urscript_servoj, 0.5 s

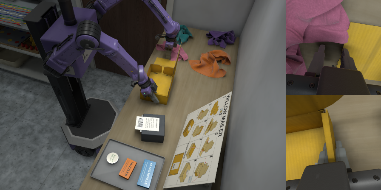R joints 140 4 18 113 -94 -23 111, 556 -154 826, 53 -3 -85, -5 -100 0, 13. L joints 129 21 20 86 -20 -62 35, 567 252 828, 0 0 -100, -5 -100 0, 36. Torso joints 652. Base. Camera 634 -915 1766, -13 63 -76, 98 22 1
servoj([2.4441, 0.0632, 0.3181, 1.9708, -1.6334, -0.4059, 1.9383]) # right
rq_move(219) # right
servoj([2.2541, 0.3596, 0.3513, 1.4962, -0.3508, -1.0758, 0.6173]) # left
rq_move(158) # left
set_torso([0.652])
set_base([0.000, 0.000, 0.0000])

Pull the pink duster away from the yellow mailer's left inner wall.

servoj([2.4243, 0.0580, 0.3169, 1.9644, -1.7257, -0.4159, 2.0308]) # right
rq_move(231) # right
servoj([2.1223, 0.3389, 0.3759, 1.2961, -0.3049, -1.1353, 0.5557]) # left
set_base([0.000, 0.000, 0.0002])
